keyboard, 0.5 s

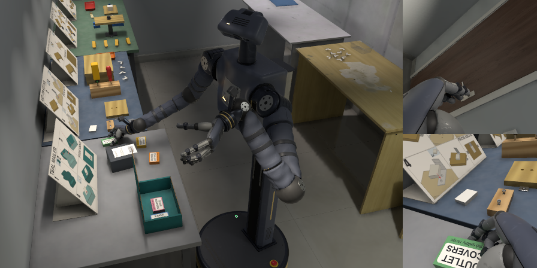R -506 1311 1749, -64 71 -29, -42 0 91, 30, tips 15 16 125, 16 77 126, 6 44 67, -10 40 59, -21 39 53. L -61 711 949, -99 9 -13, -14 -22 97, 96, tips 15 12 123, 21 -106 124, 4 -106 125, -13 -107 122, -28 -104 102. Base. Camera 1327, 0 59 81, 100 1 0

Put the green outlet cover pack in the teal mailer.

R> d36 r69 s38 k1 q7 x15 middle 0 1 -4 ring -1 2 -2 little -1 1 -2
